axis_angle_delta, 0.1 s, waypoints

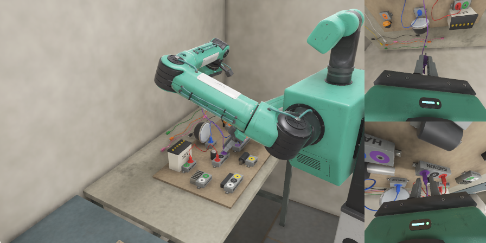R 526 -9 917, 40 44 -81, -74 67 0, 22. L 635 18 1219, 43 -2 -90, 6 100 0, 11. Base. Camera -321 982 1740, 68 -58 -46, -67 -74 -6

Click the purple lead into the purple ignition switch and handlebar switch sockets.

right position: -2.1 -6.2 5.4; rotation: -0.99 0.14 0.04 0.5; gripper: 2.2
left position: 0.5 0.1 -1.5; rotation: 0.51 0.30 -0.81 0.5; gripper: 0.0
base: 0.0 0.0 0.0
